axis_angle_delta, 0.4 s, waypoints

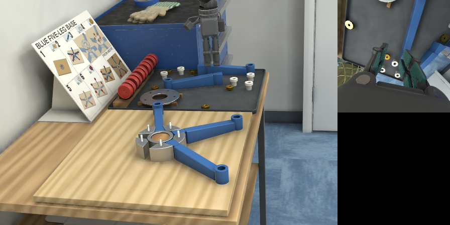R 632 -510 118, -1 1 -100, 6 -100 -1, 40. Base. Camera 481 1058 657, 18 -89 -42, -98 -15 -10

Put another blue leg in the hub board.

position: -0.2 -14.2 -4.2; rotation: -0.08 0.01 -1.00 8.4
base: 0.0 0.0 0.0
